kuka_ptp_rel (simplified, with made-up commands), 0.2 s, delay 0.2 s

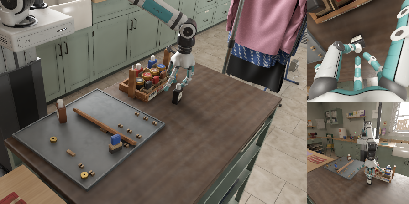R joints -28 66 51 0 63 11, 694 343 997, 0 0 -100, 95 30 0, 29, tips 0 -22 146, 113 -36 129, 13 18 147, -14 18 147, -112 -36 130. Torso joints 822. Base. Camera 1215 -725 1683, -43 70 -57, 82 57 9

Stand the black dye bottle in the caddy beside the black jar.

PTP_REL {A1 -0.01, A2 0.92, A3 -0.28, A4 0.00, A5 -0.65, A6 0.00}
GRIP(27.9)
SET_ring({ring_x 1.0, ring_y -0.9, ring_z -0.5})
